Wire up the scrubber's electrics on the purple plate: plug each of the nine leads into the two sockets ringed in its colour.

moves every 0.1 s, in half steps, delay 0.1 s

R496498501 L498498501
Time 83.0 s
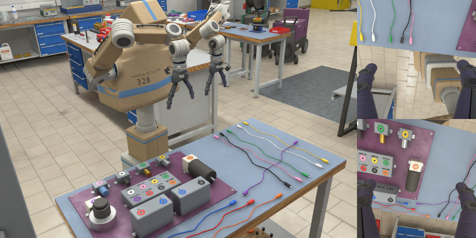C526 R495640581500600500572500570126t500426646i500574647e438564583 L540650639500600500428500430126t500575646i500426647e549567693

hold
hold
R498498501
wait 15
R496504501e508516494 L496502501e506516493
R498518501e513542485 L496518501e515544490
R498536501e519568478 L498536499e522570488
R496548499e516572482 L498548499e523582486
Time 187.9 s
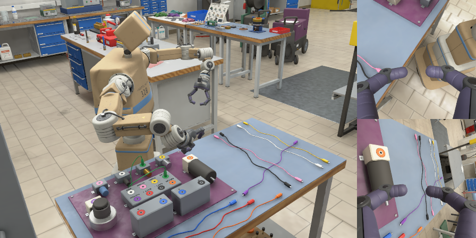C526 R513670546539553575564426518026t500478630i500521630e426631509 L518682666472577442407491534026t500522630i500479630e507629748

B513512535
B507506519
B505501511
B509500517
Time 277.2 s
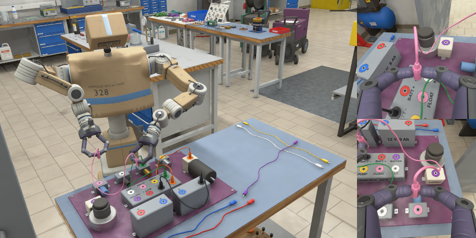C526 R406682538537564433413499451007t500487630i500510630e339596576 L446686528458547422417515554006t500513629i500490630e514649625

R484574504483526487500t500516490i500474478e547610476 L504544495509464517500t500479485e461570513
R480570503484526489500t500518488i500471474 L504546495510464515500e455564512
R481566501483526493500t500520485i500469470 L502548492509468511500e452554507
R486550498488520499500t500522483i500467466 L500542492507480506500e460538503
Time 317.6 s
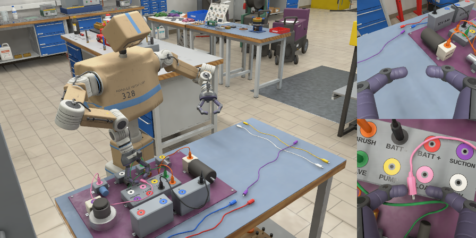C526 R448714536536588470431503428026t500479630i500521631e390624524 L532677620505549413400500494026t500522630i500479630e527664730

R504498499519502520500
R506498500524502526500
R506498500525502528500
R504498501527502529500
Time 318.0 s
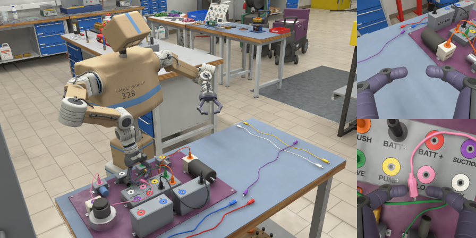C526 R449714536522596482430502429026t500479630i500521631e393621524 L532677620505549413400500494026t500522630i500479630e527664730

R502498501527502529500
R502498501527502529500
R502498501527502529500
R502500501527502529500
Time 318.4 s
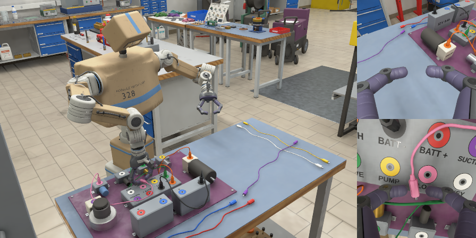C526 R449714537501600501428501430026t500479630i500521631e401620526 L532677620505549413400500494026t500522630i500479630e527664730

R500502500527500529500
R499502502527500529500
R499502502528502527500e584514548
R499504502526502524500
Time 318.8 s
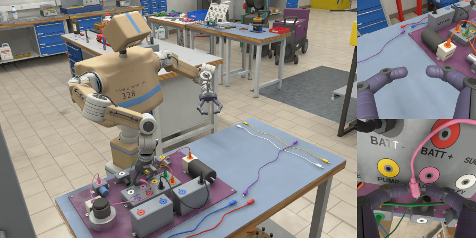C526 R449715537481596520428500431026t500479630i500521631e414621531 L532677620505549413400500494026t500522630i500479630e527664730

R502502501516502515500
R502504501510502509500
hold
hold
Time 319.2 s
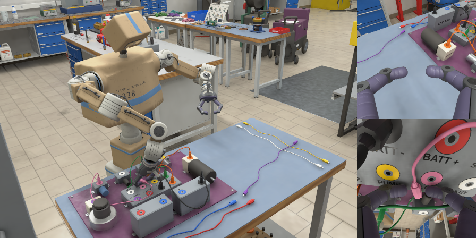C526 R450716537471591531427500432025t500479630i500521630e427625540 L532677620505549413400500494026t500522630i500479630e527664730

hold
Rt500504501i500496501
hold
Rt500504500i500496500
Rt500503500i500495500
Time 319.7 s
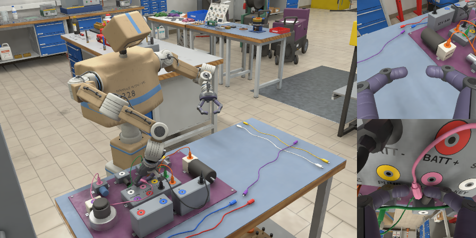C526 R450716537471591531427500432019t500482630i500518630e428626541 L532677620505549413400500494026t500522630i500479630e527664730

Ri500495500
Rt500502500
Rt500503501i500496501
Rt500502498i500494497
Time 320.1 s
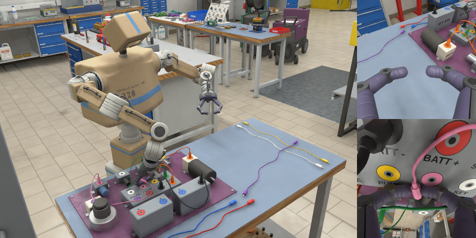C526 R450716537471591531427500432012t500485630i500513630e428626541 L532677620505549413400500494026t500522630i500479630e527664730

Rt500511492i500481487
Rt500519485i500470474
Rt500517489i500474479
Rt500514493i500477484
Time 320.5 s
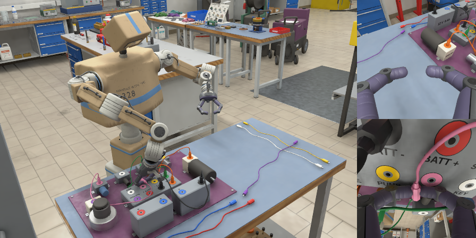C526 R450716537471591531427500432007t500487627i500511629e428626541 L532677620505549413400500494026t500522630i500479630e527664730

Rt500510496i500481489
R496492499t500509497i500483490e507508506
R500480492499498498500
R502466486492492491500
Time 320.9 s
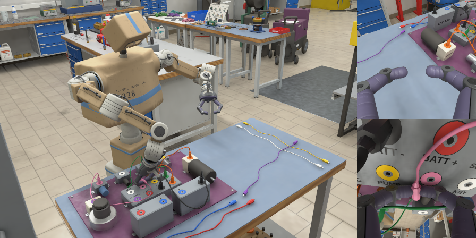C526 R450715537471591531427500432007t500487628i500511630e428626541 L532677620505549413400500494026t500522630i500479630e527664730

R501452482478478481500
R501448482465470469500t500510494i500481487
R505454485459472457500
R505466491455478447500t500513492i500477483
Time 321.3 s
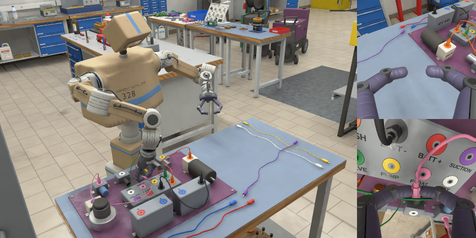C526 R452707532483598511438498421007t500487629i500511630e418617534 L532677620505549413400500494026t500522630i500479630e527664730

R501478496455484439500t500515491i500475480
R496488499455492433500t500517489i500472476
R498494501456502429500t500519487i500469473
R499498504456510431500t500521485i500467469
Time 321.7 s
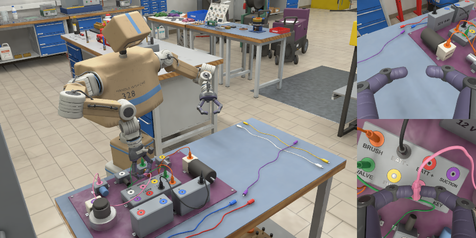C526 R453703530526594479444497417007t500488628i500511630e393614525 L532677620505549413400500494026t500522630i500479630e527664730

R501492498455522435500
R503488497459528440500e494576500
R513492512473520457500e482608505
R505496506482514476500e443634517
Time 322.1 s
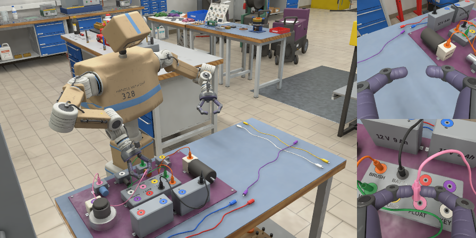C526 R455701529556566450432502427006t500488628i500511630e384626523 L532677620505549413400500494026t500522630i500479630e527664730

R486494485486514492500e439602522
R480494482487512496500e478548512
R492494493489508495500t500519487i500468471e514512502
R498496499490508493500t500516490i500472476e525506499
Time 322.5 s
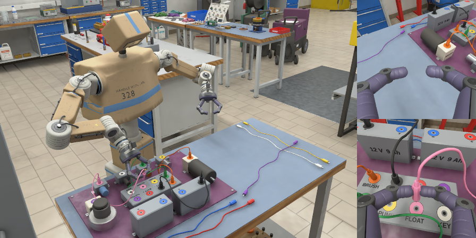C526 R453701527556556439426501433006t500488628i500511630e375645526 L532676620505549413400500494026t500522630i500479630e527664730

R498498499490508493500t500513492i500476481
R496498499492510493500t500509495i500480486
R497498497492510493500t500508496i500482487
R495500496490510493500
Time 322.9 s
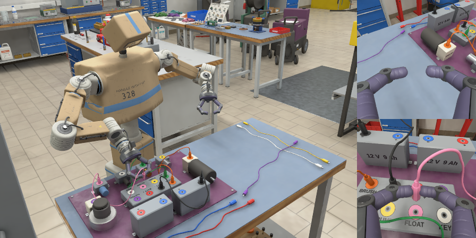C526 R453700526555550433422501438007t500488629i500511630e378647526 L532677620505549413400500494026t500522630i500479630e527664730

R491508502489510495500
R490514505488512497500
hold
R497502503
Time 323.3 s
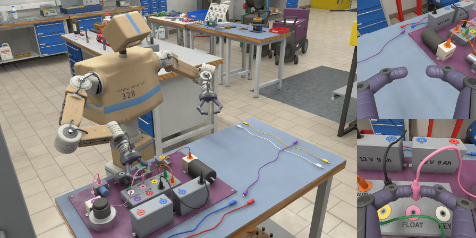C526 R452702526551543425418499443007t500487629i500511630e382652528 L532677620505549413400500494026t500522630i500479630e527664730

R498498501
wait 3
R500498500
R502498501
hold
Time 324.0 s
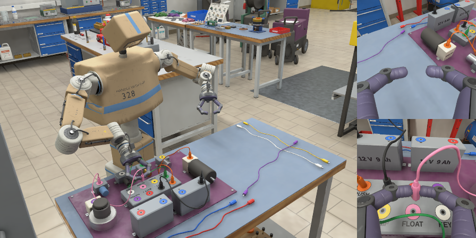C526 R452702526551542425417499444007t500487629i500511630e382653529 L532677620505549413400500494026t500522630i500479630e527664730

hold
hold
R496504507497502495500
R493512510493502490500
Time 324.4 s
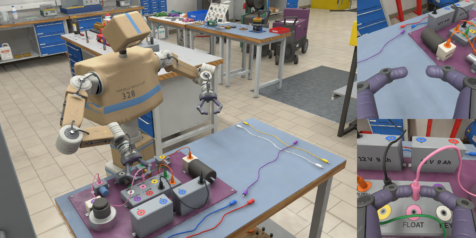C526 R452703526551542425417499444007t500487629i500511630e383653529 L532677620505549413400500494026t500522630i500479630e527664730

R492524514488500484500
R494528513484500483500
R497526512489500486500t500510494i500481485
R496520507495500494500t500509496i500482487
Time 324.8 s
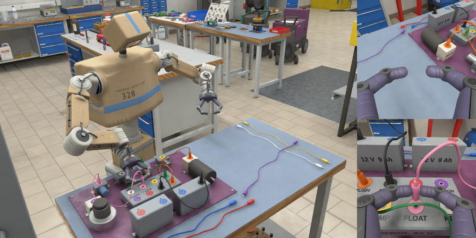C526 R451708528554530422417503444007t500487629i500511630e390657531 L532677620505549413400500494026t500522630i500479630e527664730

R497514503t500511494i500482489
R498510501
R498508499
R498506499t500513493i500479486
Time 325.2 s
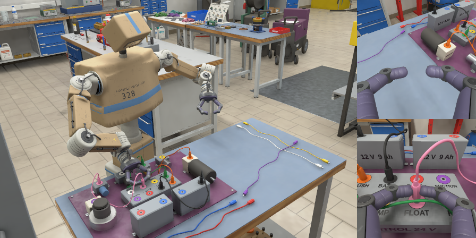C526 R451710529555529421417504444007t500487629i500511631e393659533 L532677620505549413400500494026t500522630i500479630e527664730

Rt500515491i500476483
R498504501t500517489i500473479
Rt500519487i500470475
Rt500521484i500467471
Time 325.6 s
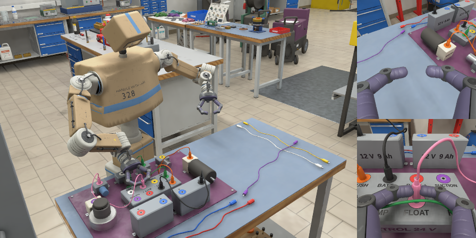C526 R451711528555528421417504444006t500488629i500511631e393659533 L532677620505549413400500494026t500522630i500479630e527664730

R498502501500500500500t500523482i500465467
R499504504497500497500e525488499
R496504505493500494500e544474498
R498504508493500494500e563462500
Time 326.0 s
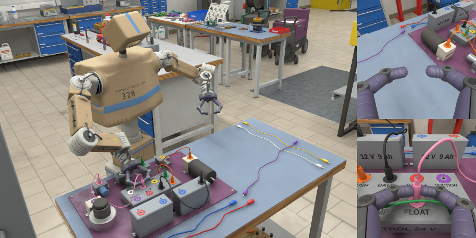C526 R451711529555526421417504444006t500489629i500512631e395659533 L532677620505549413400500494026t500522630i500479630e527664730

R497502503493500494500e566458503
R498502501
R498504499e522490504
R498506499e508500502
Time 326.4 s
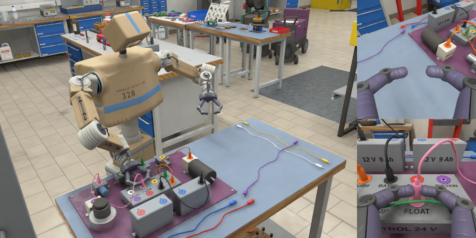C526 R451711529556521420418504443006t500489629i500512631e405652533 L532677620505549413400500494026t500522630i500479630e527664730

R498508499e503506503
R498510501
R496510501
R498512501
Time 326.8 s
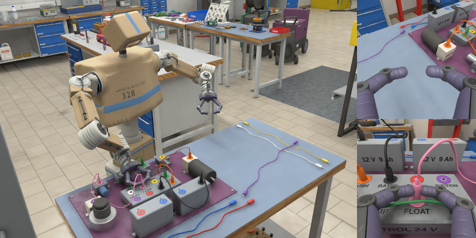C526 R451711529556521420418505443006t500490629i500512631e406652533 L532677620505549413400500494026t500522630i500479630e527664730

R498514501
hold
hold
hold
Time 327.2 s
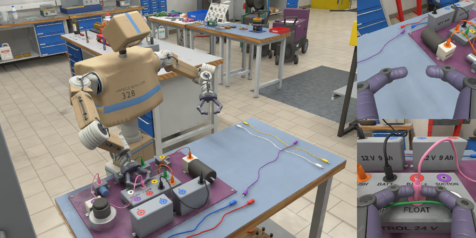C526 R451712529556521420418504443006t500490629i500512631e406652533 L532677620505549413400500494026t500522630i500479630e527664730

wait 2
R495508503
R495510503
R497512503
hold
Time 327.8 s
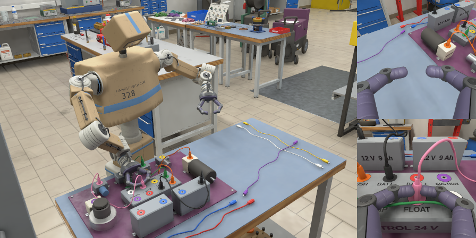C526 R451712529556521420418505444006t500490629i500512631e406653533 L532677620505549413400500494026t500522630i500479630e527664730

hold
R498510501502500501500
R498506501t500515488i500472477
R498504501500500500500t500501498i500491493e513494504
R498498501t500490502i500507499e518488503
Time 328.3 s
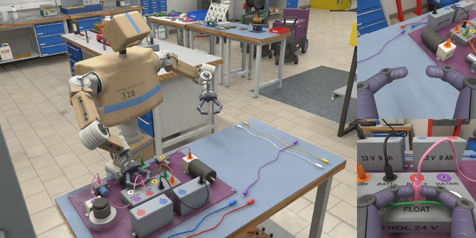C526 R451712529556521420418505444006t500489629i500512631e406653534 L532677620505549413400500494026t500522630i500479630e527664730

R499486504502498499500t500488503i500510500e511482497 L504500501501500496500
R498468506504498501500t500488502i500512500 L512504501503500490500
R495440509508496502500t500495500i500507501e458466471 L527510502505500483500
R492416512511494505500t500500499i500502500e425462464 L539514501509500478500
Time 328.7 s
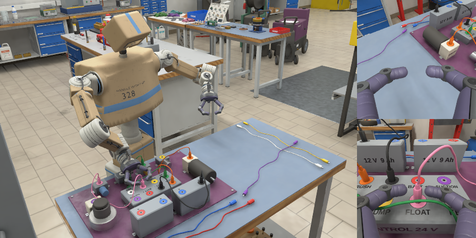C526 R451709530557522421418505443028t500477631i500521630e407649533 L534678620507550414400504494026t500522630i500479630e527664730

R492402512513492506500e404462464 L549518502511498476500
R492402506516492503500i500499500e405452470 L552518501511494476500
R498428491530498490500t500501500 L553522503511492478500
R507458475545506474500 L555520504513492479500
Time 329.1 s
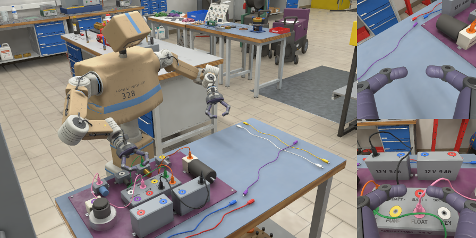C526 R450691531560533427421509440027t500478630i500522631e390641525 L545682620517554418402520493026t500522630i500479630e528664728

R517478457553518461500 L557522506514492481500
R520484447552526457500 L557518506516492482500
R519486443550532456500 L554520508516490482500
R517486442549536454500 L556518508516490482500
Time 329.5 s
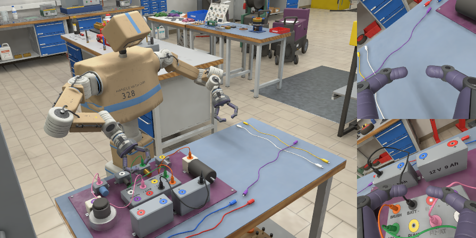C526 R454687522560543432422549462026t500478630i500521631e378631523 L557687621529559425406534491026t500522630i500479630e529664725

R513486448549538454500 L553518511515490484500
R512486453550538452500 L555516512517490484500
R507486460550538452500 L554516514519490485500
R505486470550536452500 L552514513519490485500
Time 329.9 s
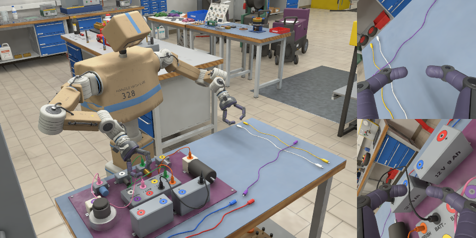C526 R456685511557547432439579504026t500478630i500521631e373628524 L569691623540564434412546490026t500522630i500479630e531663722

R501486482549534454500 L552514515521492485500
R499488489553534453500 L554514516523492486500
R497492497555532456500 L549514517522492488500
R494494500557534456500 L549512518522492488500
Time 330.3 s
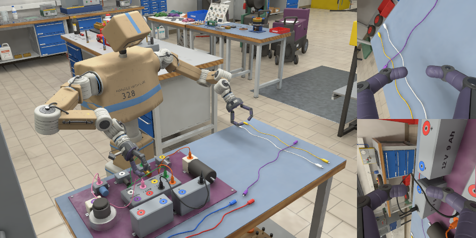C526 R457683507557553437473585546026t500478630i500521631e368628524 L581695626550568446417555493026t500522630i500479630e533662717

R495496503553532461500 L544510519522492490500
R498496501549530467500 L539508516521492494500
R499496498536522477500 L528506512516494496500
R499496496523514486500 L516502509511496497500
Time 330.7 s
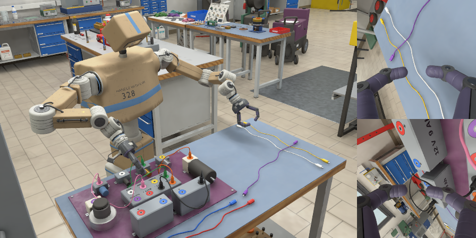C526 R457683507559559445506565576026t500478630i500521631e364628525 L590698630556572460420561497026t500522630i500479630e535660711

R498498499510506493500
L501498502
hold
R499496502
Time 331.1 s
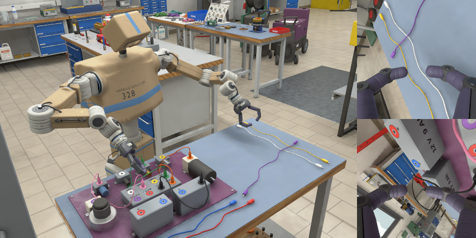C526 R456683507559561447512559580026t500478630i500521631e363627525 L591698631557573463421561498026t500522630i500479630e536659709

L498496501
hold
B501503498
B503511490
B507523479
B511534468
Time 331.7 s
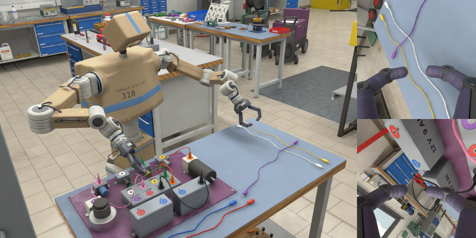C526 R456683507559560446513559580026t500478630i500521631e363627527 L592698629557573462421562499026t500522630i500479630e538659709

B516545458
B519554450
B521561444
B522564441
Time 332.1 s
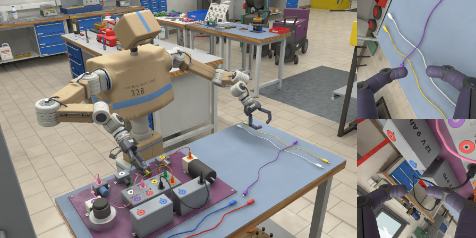C526 R456683513552560440521559578026t500478630i500521631e365627543 L605698620553573456422561508026t500522630i500479630e559659705

B523565440
B523563441
B521559445
B519554449
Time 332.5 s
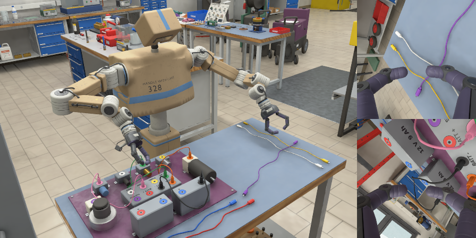C526 R457683523541560432534559573026t500478630i500521631e371627567 L621698603544573448424561521026t500522630i500479630e589659694

B515544458
B511534468
B507523480
B503510491
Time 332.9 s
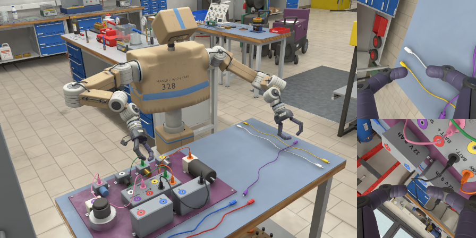C526 R458683529532561427543559568026t500478630i500521631e378627584 L631699589538573443427561530026t500522630i500479630e610659683

hold
hold
hold
hold
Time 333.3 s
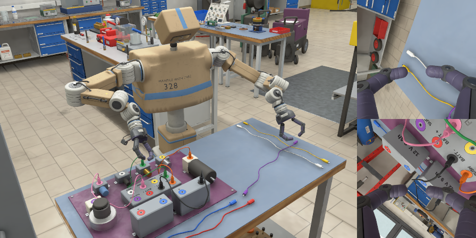C526 R457683530531561427544559568026t500478630i500521631e379627586 L631698586537573442428562531026t500522630i500479630e613659681

hold
hold
hold
R499496502504504493500 L506498502502498499500
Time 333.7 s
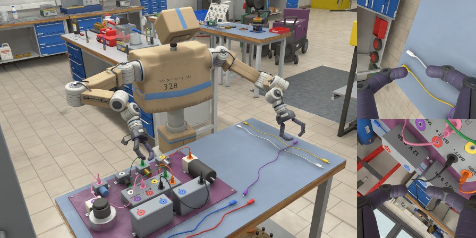C526 R457683530531561427544559568026t500478630i500521631e380627586 L631698587537573442428561531026t500522630i500479630e613659681

R499496502511512484500 L516500501507498496500
R499496502521522471500 L529502500513498491500
R499494502529530457500 L541504502518496489500
R499494504533534451500 L545504503522494488500
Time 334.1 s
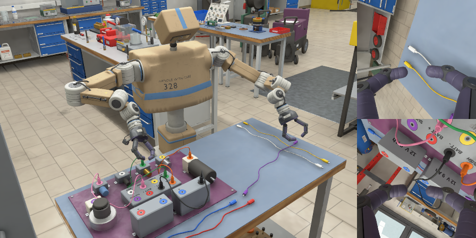C526 R457683530533563430559544568026t500478630i500521631e379627586 L636699586541575448430562534026t500522630i500479630e613658679

R498492506536538448500 L546502505524492488500
R498492506537538451500 L541502508524494490500
R498492506539540451500 L538502511524492495500
R500490506541540452500 L533500516526492497500
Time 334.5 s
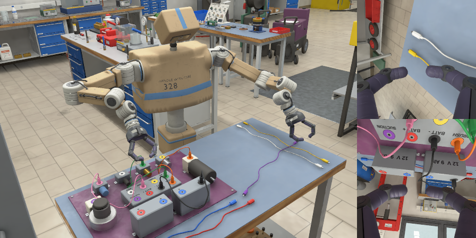C526 R457682531539568437584502554026t500478630i500521631e377627588 L645701588548579463432561542026t500522630i500479630e612654671

R500490508541540454500 L527498521526494497500
R498488508543542454500 L524496526527496500500
R499490510544542457500 L521496529529496502500
R499490510544542457500 L517496534530498505500
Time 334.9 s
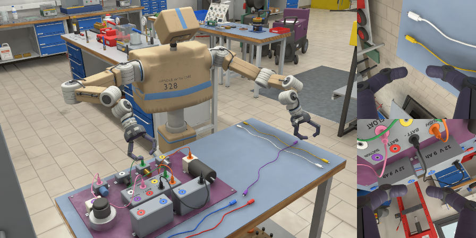C526 R457680532544572446589461522026t500478630i500521631e375626589 L651701592549585480431552550026t500522630i500479630e609647662

R499490510543542459500 L512498539530500505500
R499488512545542459500e497492503 L503502547531502507500
R500488513547542462500 L496508551533502508500
R500486513547542462500 L487516552535502510500
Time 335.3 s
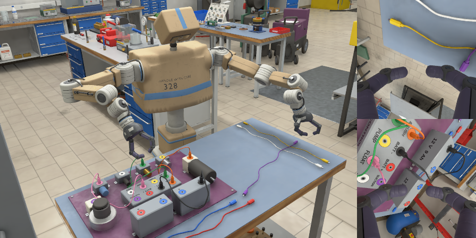C526 R457679534551574455574436480026t500478630i500521631e374625591 L653702600545589499429537560026t500522630i500479630e606640655

R500488513549544462500 L478522554536502511500
R499486512551544463500 L471528556536504511500
R499486512549542467500 L467530555535506508500e475504478
R500486513549540468500 L466534551531504507500e482520489
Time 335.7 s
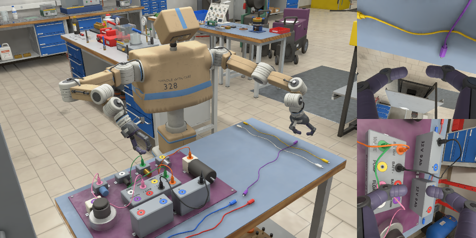C526 R457677537558573464544435438026t500478630i500521631e372625592 L649707611539590521429515569026t500522630i500479630e601635648

R500488513543534473500 L469536543527502508500e487528494
R500490508533526480500 L478528533517500505500e492526500
R500492506522518488500 L487520523510500503500e495522503
hold
